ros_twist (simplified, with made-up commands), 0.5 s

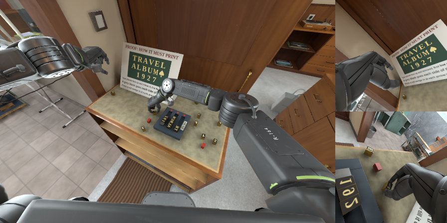R 549 102 37, 1 0 -100, -10 99 0, 9, tips 13 23 104, 13 53 105, 6 37 59, -8 34 53, -18 33 47. L 541 268 314, 47 -1 -88, -88 0 -47, 20, tips 12 -17 105, 12 -61 106, 5 -37 62, -8 -34 55, -18 -33 50. Base. Camera 132 6 539, 64 3 -76, 5 -100 0

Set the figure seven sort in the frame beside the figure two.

right_twist: {linear: {x: -0.009, y: -0.014, z: 0.089}, angular: {x: 0.00, y: -0.02, z: -0.25}}
right_gripper: {position: 0.000}
right_thumb: {thumb_x: 0.000, thumb_y: 0.000, thumb_z: 0.000}
right_index: {index_x: 0.000, index_y: 0.000, index_z: 0.000}
right_middle: {middle_x: 0.000, middle_y: 0.000, middle_z: -0.006}
right_ring: {ring_x: 0.000, ring_y: 0.000, ring_z: -0.005}
right_little: {little_x: -0.001, little_y: 0.002, little_z: -0.007}
left_twist: {linear: {x: 0.000, y: 0.000, z: 0.000}, angular: {x: 0.00, y: 0.00, z: 0.00}}
left_gripper: {position: 0.019}
left_thumb: {thumb_x: 0.000, thumb_y: 0.000, thumb_z: 0.000}
left_index: {index_x: 0.000, index_y: 0.000, index_z: 0.000}
left_middle: {middle_x: 0.000, middle_y: 0.000, middle_z: 0.000}
left_ring: {ring_x: 0.000, ring_y: 0.000, ring_z: 0.000}
left_little: {little_x: 0.000, little_y: 0.000, little_z: 0.000}
cmd_vel: {linear: {x: 0.000, y: 0.000}, angular: {z: 0.000}}
